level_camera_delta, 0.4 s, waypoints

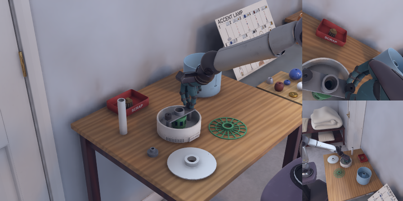R 120 771 1253, 0 100 -1, -41 1 91, 15, tips 14 31 124, 24 61 125, 5 63 125, -10 43 56, -22 42 51. Base. Camera 867, -1 52 86, 100 2 0

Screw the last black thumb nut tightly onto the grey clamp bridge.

R500499503501602499486t503521493i498493498m500490496r500500500l501499500 B500501500
